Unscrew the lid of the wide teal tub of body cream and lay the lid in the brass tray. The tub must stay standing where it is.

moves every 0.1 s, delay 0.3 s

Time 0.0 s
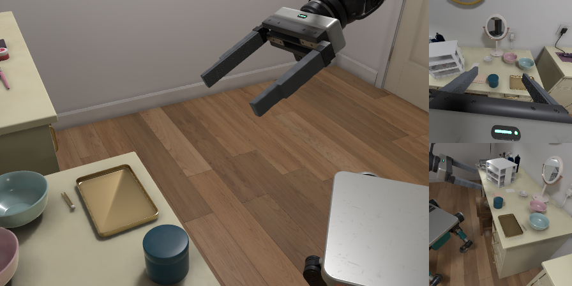C534 R506575390425544450450512586128e589462415

hold
R495501495501499498500
R486501488502497496494
R476504477504494491500
R469507469506492487495
R469510463508490483500
R474512463509489482494
R481515466510489481500
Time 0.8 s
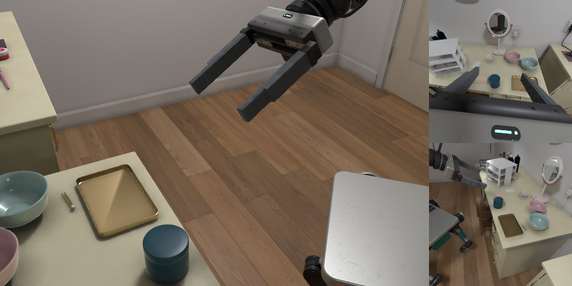C534 R499577383433552447446514583117e588462413

R487517470510489481495
R491521474510489481500
R494525478512490482496
R495529482515493483500
R495531486519495486500
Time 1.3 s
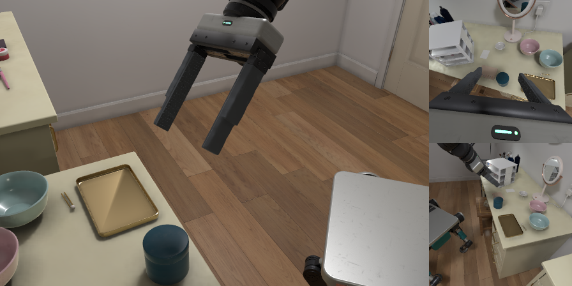C534 R490583368461575447437520575106e579467407

R493532489521497488500
R491533492522498490500
R490534495522498490500
R491535498522498490497
R492533500521499491497
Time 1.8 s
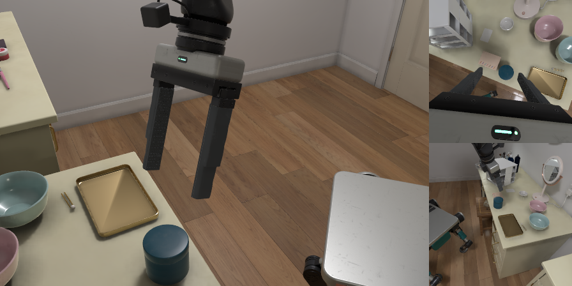C534 R487597362484593468434515574102e568478389

R495529501518499493500
R497523501513499495500
R499516502509499496500
R500510501
hold
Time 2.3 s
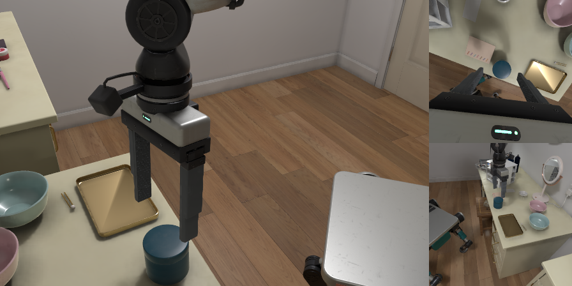C534 R484611361498600496434502575099e561495371

hold
hold
R500502500500500500496
R500511501
R500522501500500500493
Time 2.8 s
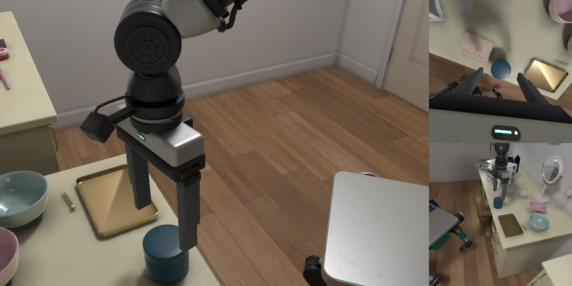C534 R484613361500600500433500575099e559498369

R500528502
R499526501500500500495
R499519500
R500512499
hold
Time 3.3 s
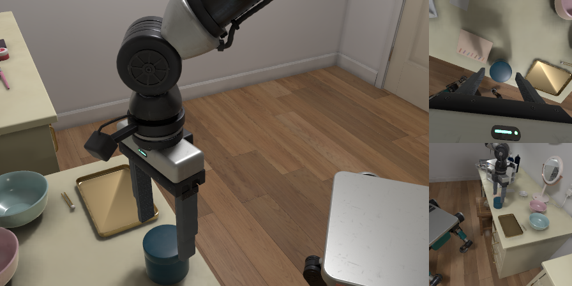C534 R484622362500600500433500575084e557503369

R500502500
hold
R500500500500500500460
R500500500500500500460
R500500500500500500460
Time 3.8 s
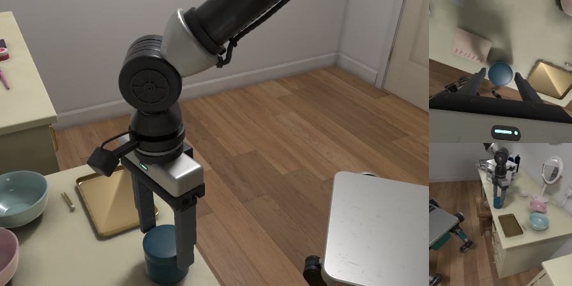C534 R484625362500600500433500575084e556504369

R500500500500500500490
R500500500500500500490
R500500500500500500490
hold
hold
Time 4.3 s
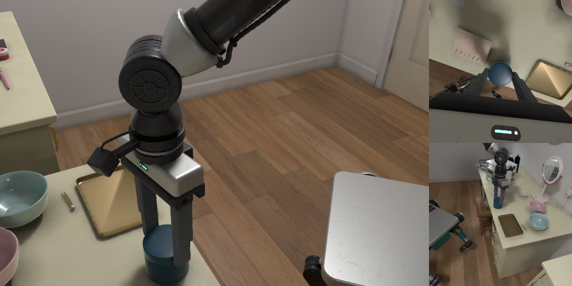C534 R484625362500600500433500575068e556504369

hold
hold
R500508500
R500515500500499500500
R500516500500493500500
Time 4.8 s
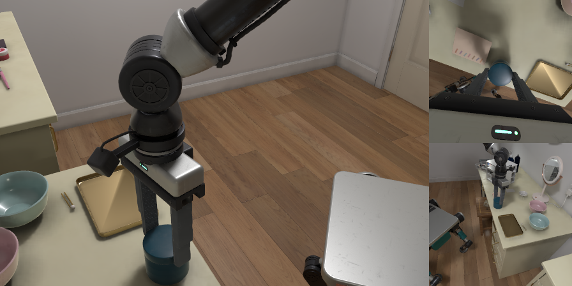C534 R484625362500600500433500575068e556504369

R500516500500485500500
R500516500500474500500
R500516500500465500500
R500517500500453500500
R500516500500443500500
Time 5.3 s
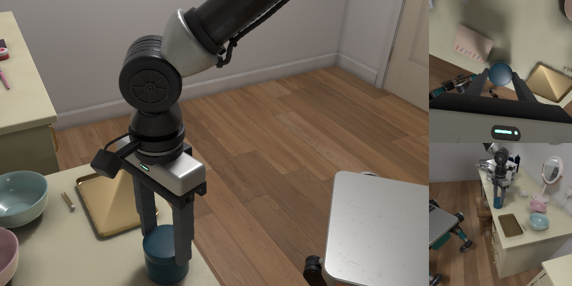C534 R484625362500600500423500564068e555505370

R500516500500437500500
R500515500500435500500
R500514500500434500500
R500513500500434500500
R500513500500434500500
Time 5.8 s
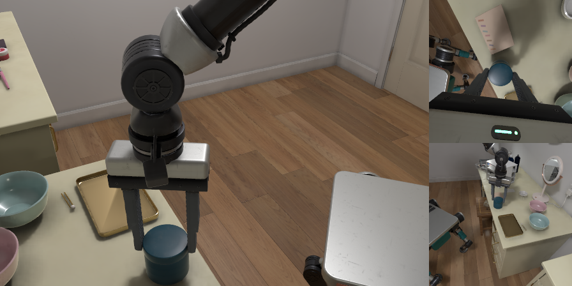C534 R484625362500600500401500485068e553503376

R500512500500434500500
R500511500500434500500
R500510500500434500500
R500509500500434500500
R500508500500434500500
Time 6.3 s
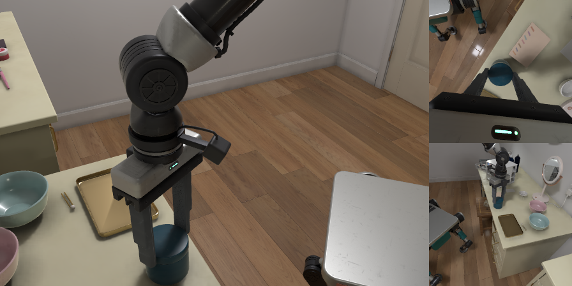C534 R484625362500600500461500408068e550502385

R500508500500435500500
R500507500500435500500
R500507500500434500500
R500507500500434500500
R500507500500434500500
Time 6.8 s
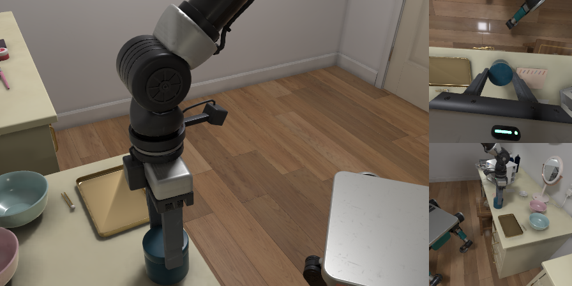C534 R484625362500600500557500418068e548503393

R500507500500434500500
R500507500500434500500
R500507500500434500500
R500507500500435500500
R500507500500435500500
